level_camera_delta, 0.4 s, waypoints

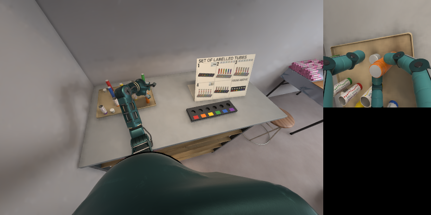R -102 542 524, 24 86 44, -40 50 -77, 33, tips 0 -31 152, 18 11 153, -19 11 153. Base. Head -18 53. Camera 641, 0 80 59, 100 0 0

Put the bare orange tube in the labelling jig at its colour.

R506482498500501500485i493496497m507496497
